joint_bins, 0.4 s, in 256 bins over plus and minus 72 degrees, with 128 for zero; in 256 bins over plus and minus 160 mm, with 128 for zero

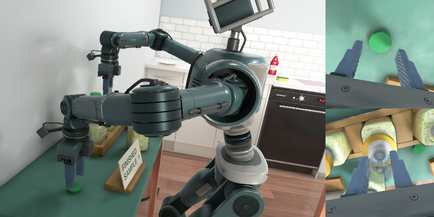R joints 107 22 -98 89 -74 88 -114, 471 -63 190, 0 0 -100, -1 -100 0, 31. L joints 100 64 -115 107 -90 74 -138, 426 322 46, 0 0 -100, -1 -100 0, 52. Torso joints 363. Base. Camera 145 936 485, 9 -95 -31, -98 -13 11

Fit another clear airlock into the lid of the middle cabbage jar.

131 129 130 130 129 130 129 95 128 129 128 129 128 128 128 120 128 128 128 128
